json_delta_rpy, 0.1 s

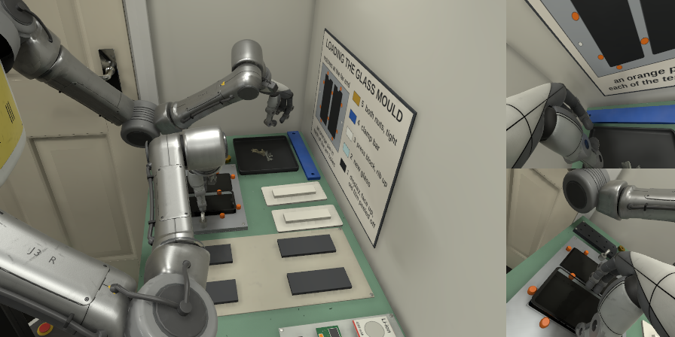R 453 103 29, 0 -2 -100, 1 100 -2, 55, tips 13 17 134, 25 86 135, 7 88 135, -11 47 60. L 685 338 86, 0 -1 -100, -82 -57 0, 5, tips 17 -35 122, 19 -66 124, 7 -46 80, -11 -43 71. Base. Camera 458 -594 611, 14 80 -58, 99 -15 2

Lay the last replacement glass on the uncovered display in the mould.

{"right": {"position": {"x": -0.2, "y": -0.3, "z": -1.4}, "grip": 0.38}}
